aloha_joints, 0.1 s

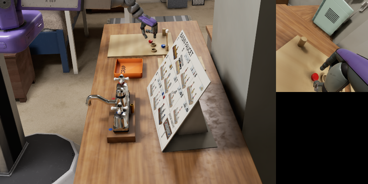R joints -31 79 124 -24 -48 41, 672 319 50, 0 0 -100, 100 1 0, 14, tips 14 24 122, 15 71 123, 6 36 87, -9 31 78, -18 32 70. Torso joints 708. Camera 832 -1480 824, -11 84 -53, 99 11 -4
[-0.534, 1.377, 0.124, -0.417, -0.843, 0.718, 0.16, 0.014, 0.024, 0.122, 0.015, 0.071, 0.123, 0.006, 0.036, 0.087, -0.009, 0.031, 0.078, -0.018, 0.032, 0.070, 0.708]

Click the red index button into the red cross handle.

[-0.534, 1.352, 0.127, -0.426, -0.820, 0.732, 0.15, 0.015, 0.024, 0.122, 0.015, 0.071, 0.123, 0.006, 0.036, 0.087, -0.009, 0.031, 0.078, -0.018, 0.032, 0.071, 0.708]
